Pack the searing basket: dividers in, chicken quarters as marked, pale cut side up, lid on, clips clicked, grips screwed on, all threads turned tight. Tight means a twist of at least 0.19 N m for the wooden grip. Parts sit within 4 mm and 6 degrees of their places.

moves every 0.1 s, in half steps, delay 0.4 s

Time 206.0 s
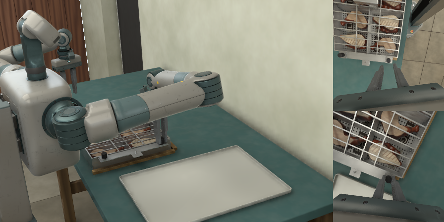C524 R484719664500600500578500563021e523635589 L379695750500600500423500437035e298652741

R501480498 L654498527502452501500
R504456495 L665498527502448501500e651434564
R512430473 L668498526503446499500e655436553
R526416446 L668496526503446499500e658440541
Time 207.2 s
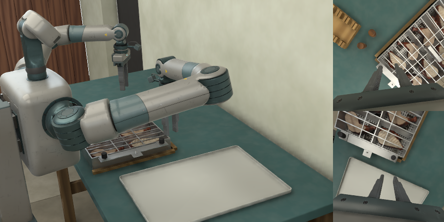C524 R496700644500600501578499563034e527624568 L444695762499600499484499401046e356629760

R570466368e473508358 L588568515503470499500
R564468379 L554574509503482497500
R554474399 L521562506
R542478420 L506544502
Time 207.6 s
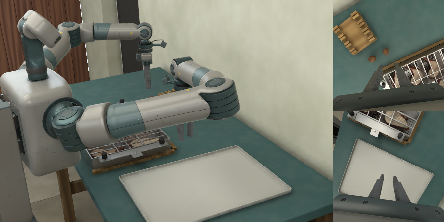C524 R511693617500600501578499563034e527623533 L474699767499600499516499401046e389627756

R530484443 L499522502
R520488463
R509494480 L498502499500500500500
hold
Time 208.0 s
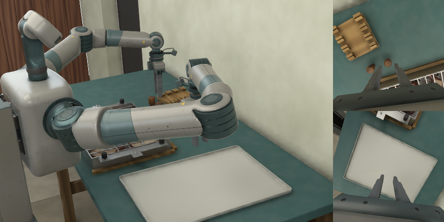C524 R521689599500600501578500563034e521625513 L481710768500600500524500403046e397632754

hold
R498498499
hold
hold
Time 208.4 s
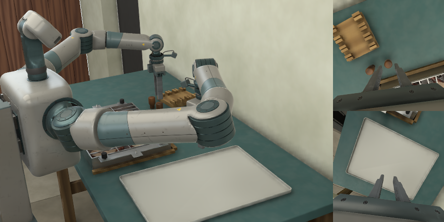C524 R524688594500600501578500563034e520626509 L481712768500600500524500403046e397633754

L498498499
hold
R496498500
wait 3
R498498499
hold
hold
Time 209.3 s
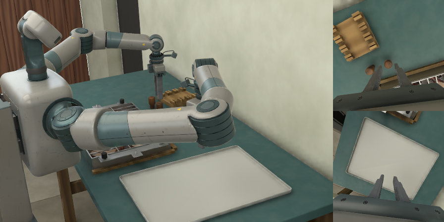C524 R523688594500600500578500563034e520626509 L481712768500600500524500403046e397633754

L498512499
L498528499
L497546501
L497556501
L497558501
L498554499
L498542499
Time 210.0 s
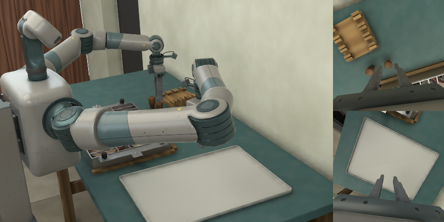C524 R523688594500600500578500563034e520626509 L481714768500600500524500403046e397634754

L498528499
L498514499
hold
hold
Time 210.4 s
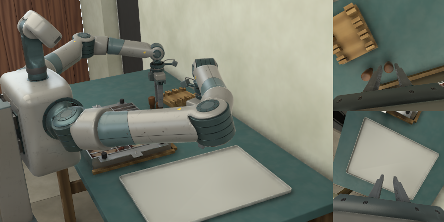C524 R523688594500600500578500563034e520626509 L481723768500600500524500403046e398639754

hold
L498498499500500500483
hold
hold
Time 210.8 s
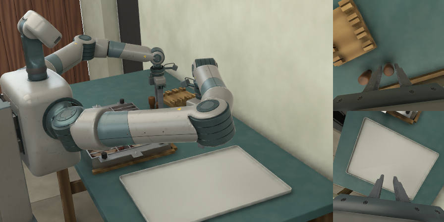C524 R523688594500600500578500563034e520626509 L481727768500600500524500403046e399641754

hold
L497496497
L497480497
L498458499
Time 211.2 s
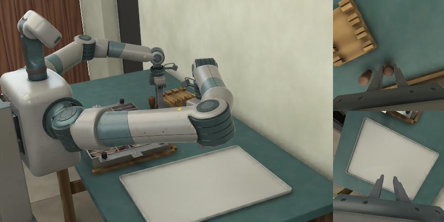C524 R523688594500600500578500563034e520626509 L481727768500600500524500403034e399641754

L498426499
L498402499
L499386497
L495386490500498500500
L489404449500486500500e489448496
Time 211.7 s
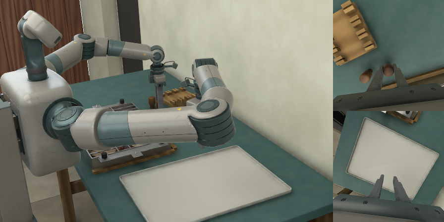C524 R523688594500600500578500563034e520626509 L481724768500600500524500403034e398640754

L482428399500470500500e479452499
L473458354499458502500e479458499
L469476331499452502500
L466492327497450501500
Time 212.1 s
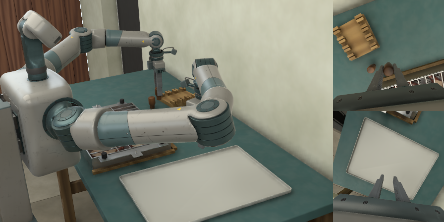C524 R523688594500600500578500563034e520626509 L481705768500600500525500403034e397632754

L468498333497452501500
L468500337497454501500
L470500340497454501500e535472481
L470500340498454499500
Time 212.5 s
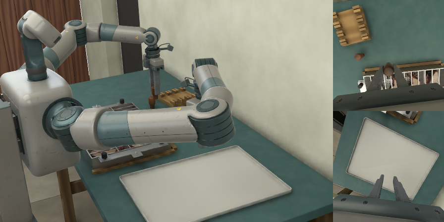C524 R523688594500600500578500563034e520626509 L477698744500600501547501412034e392624754

L470498340498454499500
L470500340498454499500
L470498340497454501500
L470500340497454501500
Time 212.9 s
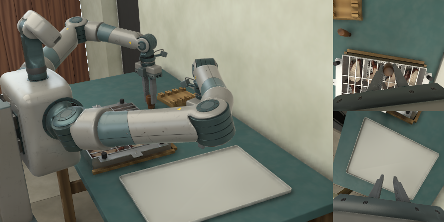C524 R523688594500600500578500563034e520626509 L471698714500600501572500430034e396618752

L470500338497454501500e592462436
L470500340497454501500
L471500342498456499500
L471508353498458499500
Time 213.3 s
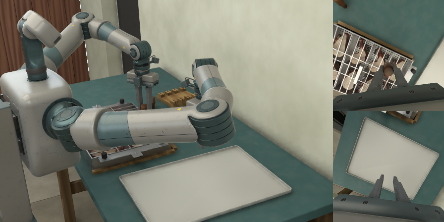C524 R523688594500600500578500563034e520626509 L467698690500600501586500449034e404614747

L474518369498462499500
L478532398497470501500
L485542426497480501500
R497498503 L490540458497488501500
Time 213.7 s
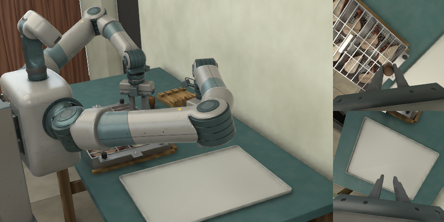C524 R524688594500600500578500563034e520626509 L462698664500600501596500474034e419607735

L492532480
L496518494
hold
L497500501501500498500
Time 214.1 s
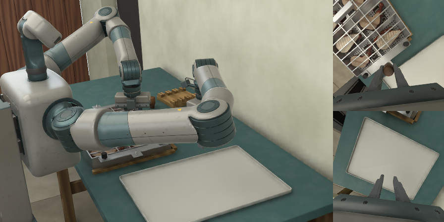C524 R524688594500600500578500563034e520626509 L459704646500600500600500490034e433606722

hold
hold
hold
hold
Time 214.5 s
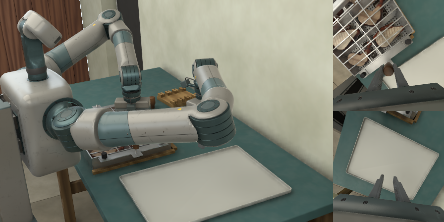C524 R524688594500600500578500563034e520626509 L459707645500600500600500492034e436608721

hold
L496500500
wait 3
L495506502
L495514502
L495518502
L496518500
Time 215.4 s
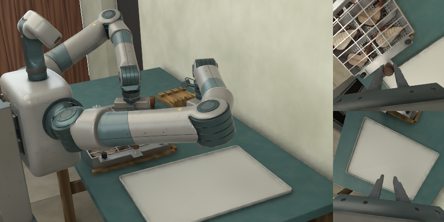C524 R524688594500600500578500563034e520626509 L459707645500600500600500492034e436608720

L497518501e506506496
L497516501e506506496
L497514501e505510498
L497512501
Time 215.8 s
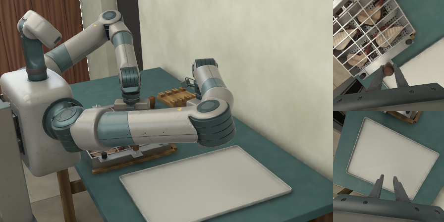C524 R524688594500600500578500563034e520626509 L459710645500600500600500492034e437610721

hold
L497504501
hold
hold
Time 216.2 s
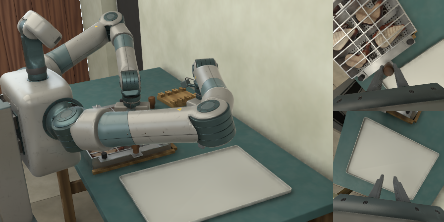C524 R524688594500600500578500563034e520626509 L459712645500600500600500492034e438611720

L497504501500500500511
hold
hold
L496498499
L494486498
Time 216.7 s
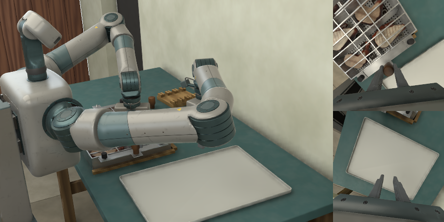C524 R523688594500600500578500563034e520626509 L459713645500600500600500492034e438612720

L496468499
L497446501
L497424501
L499424532500496500500
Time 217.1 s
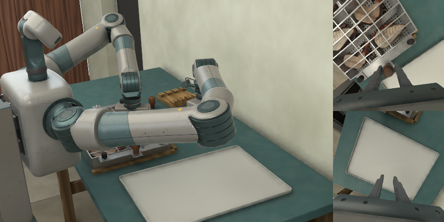C524 R524688594500600500578500563034e520626509 L459714645500600500600500492045e438612720

L505442585500488500500
L509468642500480500500e391502598
L511486679500476500500e374518611
L509496689500476500500e370528603
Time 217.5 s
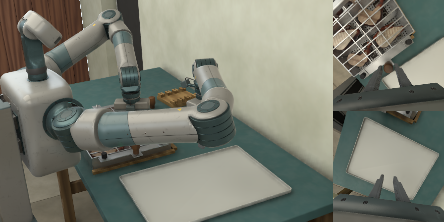C524 R524688594500600500578500563034e520626509 L459706645500600500600500492045e436607720

L510498681500476500500e382532584
L510500670502476501500e394532568
L512500664502476501500e408530553
L512500664502478501500
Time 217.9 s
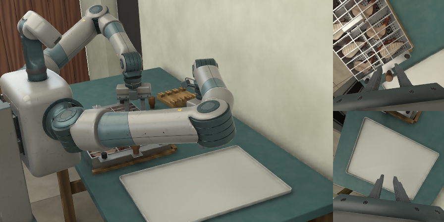C524 R524688594500600500578500563034e520626509 L461699664500600500600500501045e419605734

L511500666503478499500
L511500666503478499500
L511500666503478499500
L512498664502478501500
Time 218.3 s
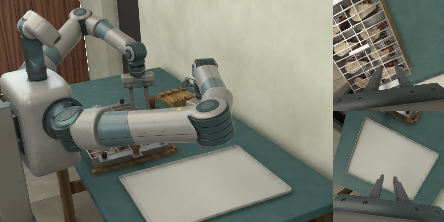C524 R523688594500600500578500563034e520626509 L463699694500600499599500515045e400611748

L512498664502478501500e477518511
L513498662503478499500
L512500664503478499500
L513500662504478500500
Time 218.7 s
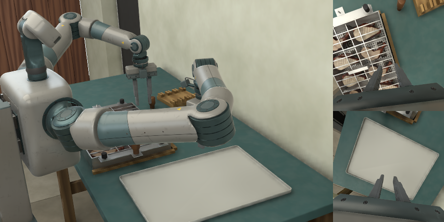C524 R523688594500600500578500563034e520626509 L465699722500600499596500528045e387616754

L514500663504478500500
L515508655504478500500
L514524642503480499500
L509542614503484499500
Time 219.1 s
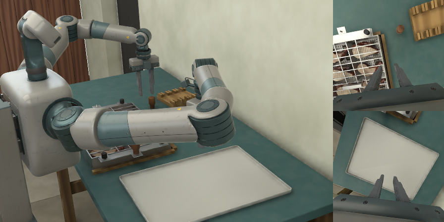C524 R523688594500600500578500563034e520626509 L467699754500600498591501542045e383621756

L507556579503488499500
L505556544
L504546518
L502528505
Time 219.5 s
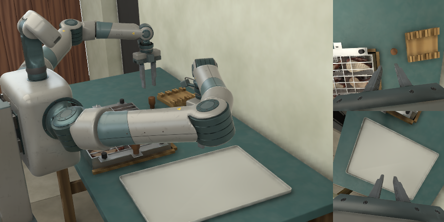C524 R523688594500600500578500563034e520626509 L469701777500600499586501552045e387624756

hold
L499504497
L499500497
hold
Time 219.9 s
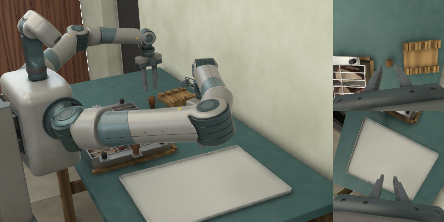C524 R523688594500600500578500563034e520626509 L470710788500600499583501556045e392630756

hold
hold
hold
L500496496
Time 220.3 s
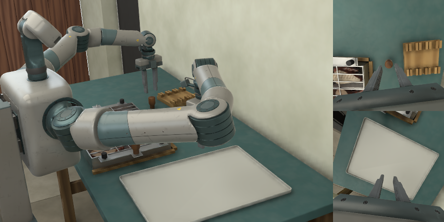C524 R523688594500600500578500563034e520626509 L471712788500600500583500556045e392631756

hold
L500496496
hold
L499498497
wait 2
L498512499
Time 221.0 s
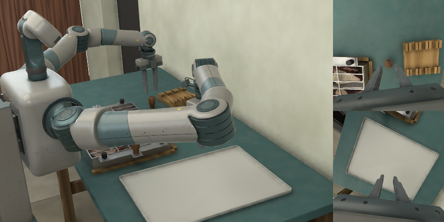C524 R523688594500600500578500563034e520626509 L471712788500600500583500556045e392631756

L498528499
L497546501e516520497
L497554501
L498556499
L497554497
L496544499
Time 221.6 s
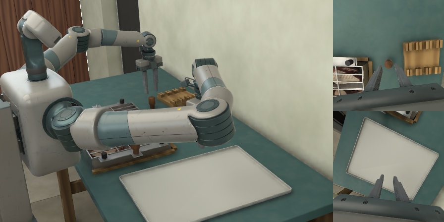C524 R523688594500600500578500563034e520626509 L471713788500600500583500556045e393632756

L496530499
hold
L499504497
hold
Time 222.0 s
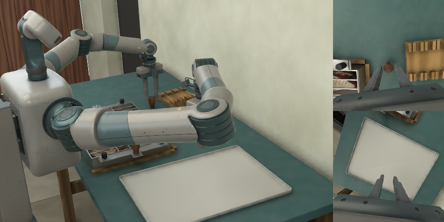C524 R523688594500600500578500563034e520626509 L471724788500600500583500556045e394637756

hold
hold
L498498499500500500484
hold
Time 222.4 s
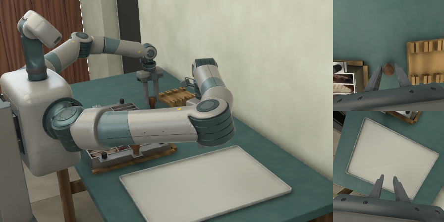C524 R523688594500600500578500563034e520626509 L471727788500600500583500556045e394638756

hold
hold
L499486497
L499468497
L499438497
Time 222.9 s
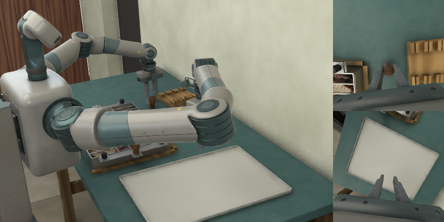C524 R523688594500600500578500563034e520626509 L471727788500600500583500556034e394638756

L498408499
L489384496500496500500
L476372491500492500500
L449378481500482500500
L419394472500472500500
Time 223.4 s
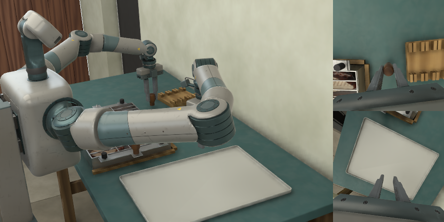C524 R523688594500600500578500563034e520626509 L471721788500600500583500556034e394636756

L385422464499460502500e383456512
L360452459499452502500e359474512
L345478453497446501500e347496510
L340494449497444501500e341516503
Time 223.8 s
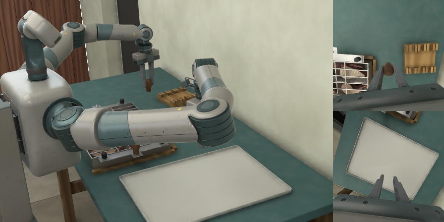C524 R524688594500600500578500563034e520626509 L464699786501600501578499563034e383624757

L340500449497444501500
L340502447497444503500
L348512450497446503500
L361530455499450504500
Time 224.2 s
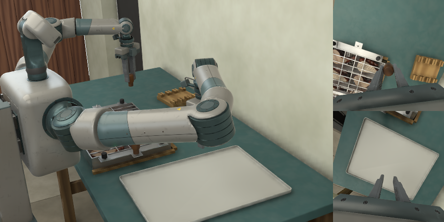C524 R523688594500600500578500563034e520626509 L443693780501600501559499581034e363621758

L388550463499460502500
L422564473499472502500
L457562484
L479550492
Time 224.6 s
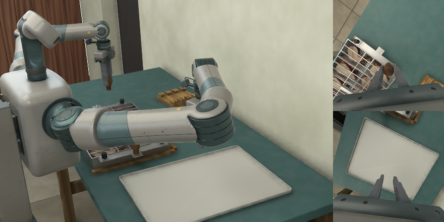C524 R523688594500600500578500563034e520626509 L417694772501600500531499595034e336628757

L493530495500498500500
L497514497500498500500
hold
hold
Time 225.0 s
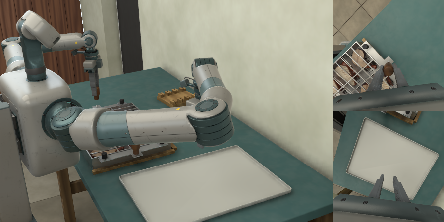C524 R523687594500600500578500563034e520626509 L405704768500600500515500599034e321639753

hold
hold
L499506497
L499514497
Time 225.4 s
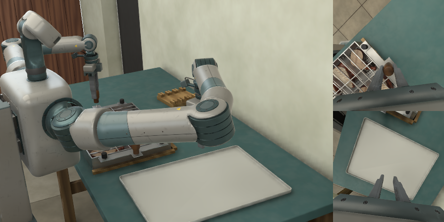C524 R523688594500600500578500563034e520626509 L404707768500600500514500599034e320640753

L499518497
L499518497
L499516497
L499516497
L499514497
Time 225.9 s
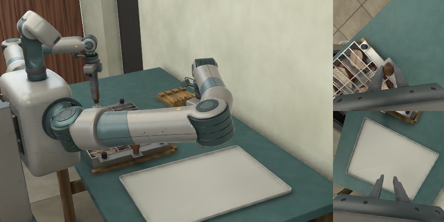C524 R523688594500600500578500563034e520626509 L404708768500600500514500599034e320640753

L499512497
hold
hold
hold
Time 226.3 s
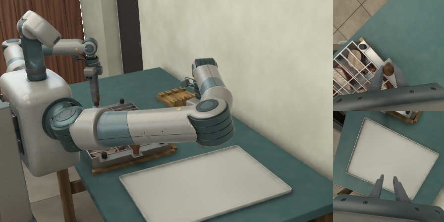C524 R523688594500600500578500563034e520626509 L404712768500600500514500599034e320641753

R489498507500486500508
R477498515500470500500e506492517
R457498531500442500500e513490535
R441498544500418500500e517488551
